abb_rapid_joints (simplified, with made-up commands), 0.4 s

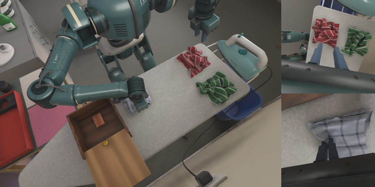R joints 92 43 -97 111 -85 86 -19, 398 -156 137, -10 1 -99, -99 6 10, 6. L joints 129 43 -103 118 117 -104 -20, 350 199 329, 0 25 -97, 100 -1 0, 30. Torso joints 354. Base. Camera 660 -255 813, -40 19 -90, 52 85 -6
T_ROB_R: MoveAbsJ [91.8,43.3,-96.9,111.5,-85.1,85.9,-19.2], v10, fine, tool0;
T_ROB_R: g_MoveTo 5.9;
T_ROB_L: MoveAbsJ [129.3,43.3,-102.6,117.7,117.0,-104.0,-19.7], v10, fine, tool0;
T_ROB_L: g_MoveTo 30.1;
Set_torso [354.3];
Set_base [0.0,0.0,0.0];

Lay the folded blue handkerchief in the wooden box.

T_ROB_R: MoveAbsJ [95.4,44.4,-93.9,114.3,-80.7,89.9,-17.2], v150, fine, tool0;
T_ROB_R: g_MoveTo 7.1;
